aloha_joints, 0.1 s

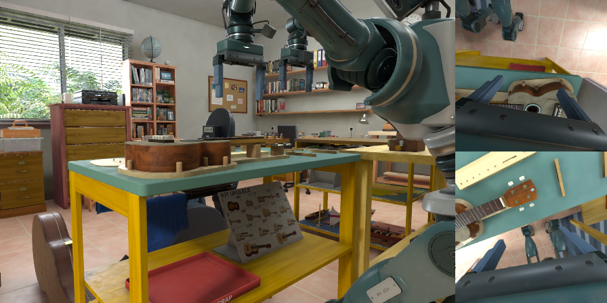R joints 122 4 -93 77 -59 96 -106, 413 50 1088, 0 0 -100, 0 -100 0, 110. L joints 24 111 -2 125 119 -97 32, 284 377 1038, 0 0 -100, 0 100 0, 110. Torso joints 314. Base. Camera -335 829 962, 83 -55 -8, -56 -83 0
[0.421, 1.936, -0.037, 2.176, 2.079, -1.696, 0.552, 1.00, 2.124, 0.067, -1.621, 1.340, -1.030, 1.683, -1.850, 1.00, 0.314, 0.000, 0.000, 0.000]

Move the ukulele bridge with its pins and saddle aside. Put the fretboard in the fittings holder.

[0.421, 1.936, -0.038, 2.175, 2.078, -1.696, 0.551, 1.00, 2.124, 0.065, -1.621, 1.338, -1.030, 1.684, -1.851, 1.00, 0.314, 0.004, 0.016, 0.012]
